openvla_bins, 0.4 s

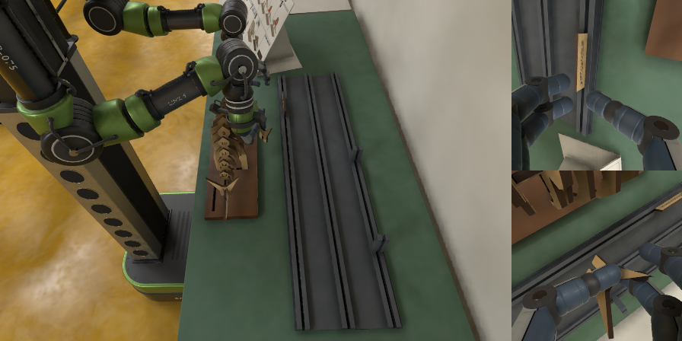R 1 -99 841, 25 22 94, 24 -96 16, 5, tips 0 11 134, 12 46 147, -12 21 151. L 5 -284 1066, 55 49 67, -83 33 44, 13, tips 0 -1 140, 12 -32 147, -12 -29 147. Base. Camera 810, -7 -59 -80

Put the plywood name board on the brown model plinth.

82 174 77 127 84 54 0 128 128 128 128 128 128 128 128 128 155 134 140 128 128 128 26 128 128 128 128 128 128 128 128 128 128 128 128
